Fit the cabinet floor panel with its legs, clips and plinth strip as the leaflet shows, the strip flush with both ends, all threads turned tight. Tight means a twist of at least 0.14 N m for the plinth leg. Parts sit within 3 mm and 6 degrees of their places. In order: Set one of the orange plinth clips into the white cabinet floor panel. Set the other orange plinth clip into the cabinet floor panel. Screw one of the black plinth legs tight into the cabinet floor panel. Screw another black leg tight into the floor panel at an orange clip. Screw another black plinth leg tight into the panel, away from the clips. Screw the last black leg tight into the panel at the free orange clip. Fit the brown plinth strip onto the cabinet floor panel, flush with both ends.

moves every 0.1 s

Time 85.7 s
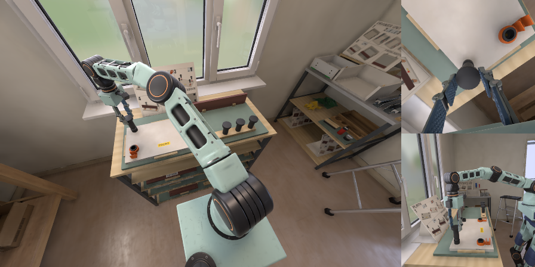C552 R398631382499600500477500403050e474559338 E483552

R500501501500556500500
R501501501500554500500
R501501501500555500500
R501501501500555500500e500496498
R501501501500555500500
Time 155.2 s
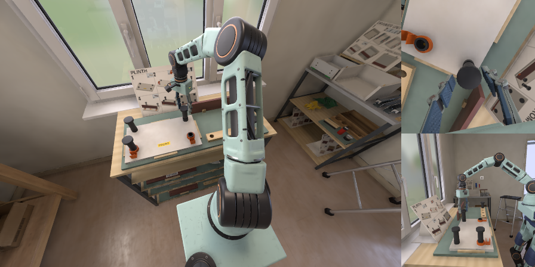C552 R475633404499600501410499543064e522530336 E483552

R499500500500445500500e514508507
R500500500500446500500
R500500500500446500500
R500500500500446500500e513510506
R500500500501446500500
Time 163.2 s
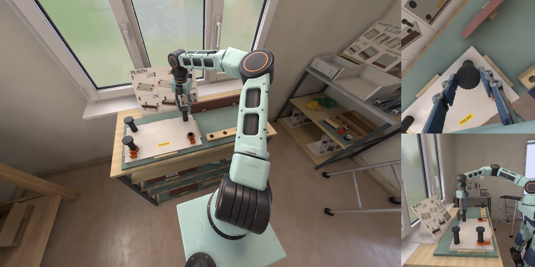C552 R475633404499600501595501470050e542550347 E483552

R500501500500554500500e494489496
R500501500500555500500
R501501500499555500500
R501501500499554500500
R501501499500555500500e493490495
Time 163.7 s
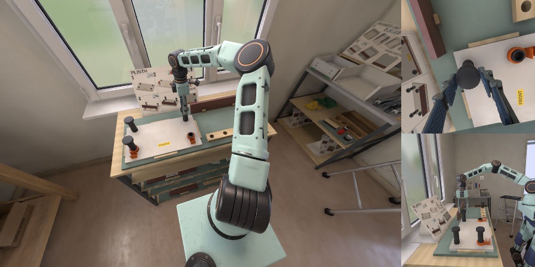C552 R475634405499600501522501402050e537543344 E483552

R501501499500555500500
R501501499499554500500
R501501499499555500500
R501500499499554500500e490491495
R501500499499555500500
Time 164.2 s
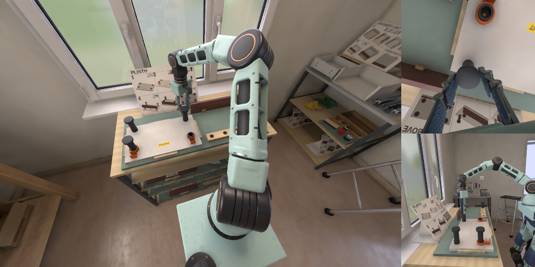C552 R475633405499600502427500432050e532537341 E483552

R501500499499555500500
R501500499499555500500e490492495
R501500499499556501500
R501500500499554501500
R501500500500535500500
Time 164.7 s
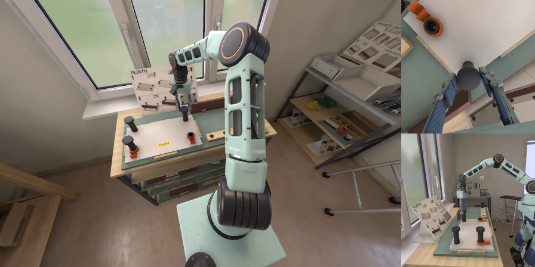C552 R475634404498600500402498519051e526532338 E483552

hold
hold
hold
R501500501500503500518
hold
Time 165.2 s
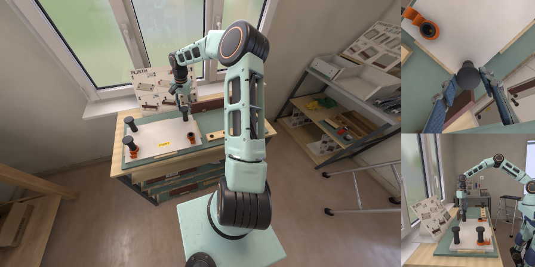C552 R475634404499600501403498524056e525531338 E483552

hold
hold
hold
hold
R500497500500499500500
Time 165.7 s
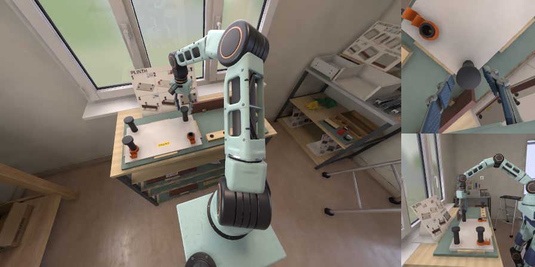C552 R475634404499600501403498525068e525531338 E483552

R500491500500497500500
R502482499501493500503
R505473499502489500503
R514473498505487501500
R527480496508485502500e527477475
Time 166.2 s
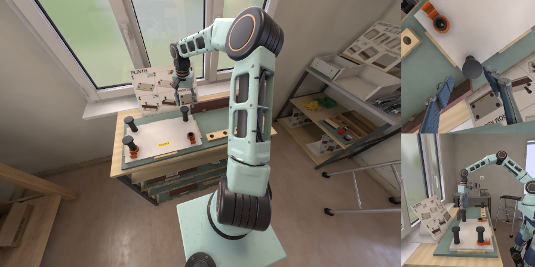C552 R480622404497600507400497507071e528525332 E483552

R537489495510484501500e531476470
R539496494511485500500e527478469
R538500494511485499500
R540501494511485497500
R542502494510485495500
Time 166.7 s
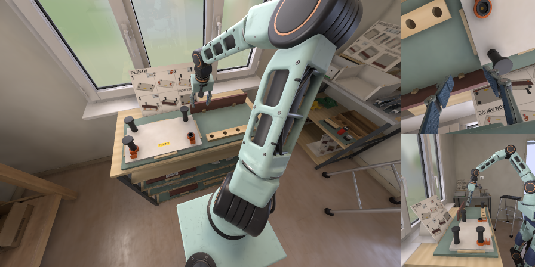C552 R501621401495596527403501477071e542513315 E483552

R542502494509485494500
R543502494507485493500
R544501493505485492500e515494480
R545501493503485491500e517497483
R546502493500484490500
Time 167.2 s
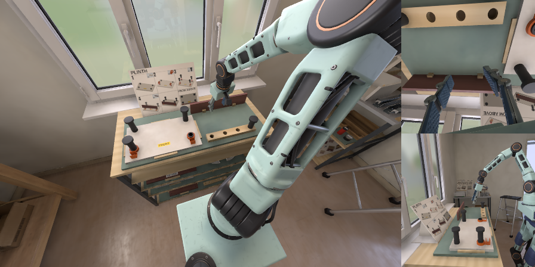C552 R526622397500593536415519450071e550509302 E483552

R545502493498484490500
R545502493495485491500
R544502493493485492500
R543502493492485493500
R541502493490485494500e528515501
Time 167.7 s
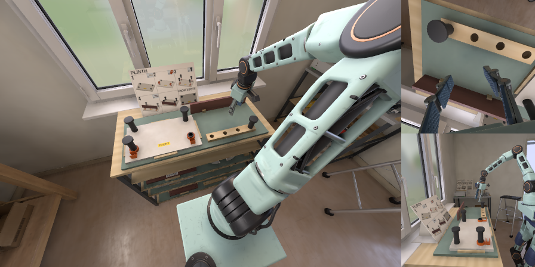C552 R551623393504596526437523426071e562512299 E483552

R540502493489485496500
R540502494489484498500
R539501494489485499500
R536504494489486500500
R533508495490486501500
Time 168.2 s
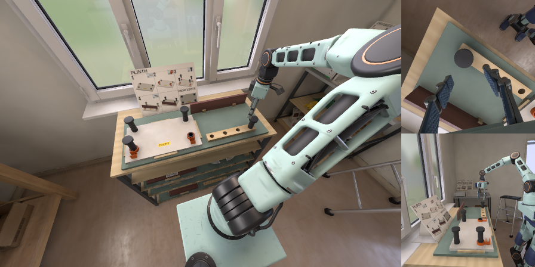C552 R572624389501600506462506408071e577523302 E483552

R525511496493488501500
R514512497496492501500
R504509499498496500500
R501505500
hold
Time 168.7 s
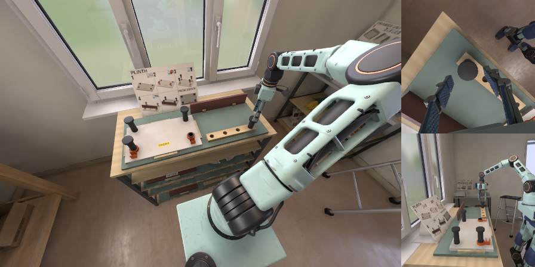C552 R578629388500600501472500404071e582530305 E483552

hold
hold
R500504500500500500495
R500509500
R501516500e506508502
R501520500e507510503
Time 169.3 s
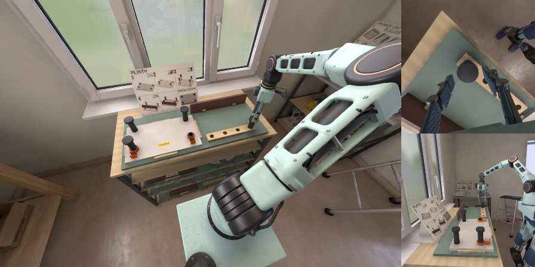C552 R578632388500600501472500404066e583531306 E483552

R501518500
R500511500
R500505500
hold
R500500500
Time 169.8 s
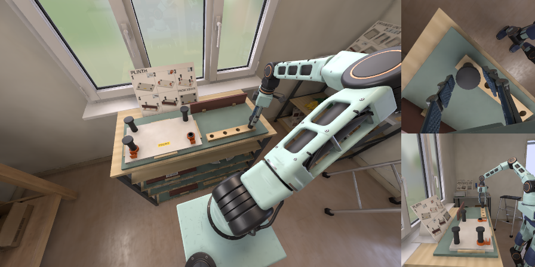C552 R578638388500600501472500404066e584534307 E483552

R500500500501500500473
hold
hold
hold
hold
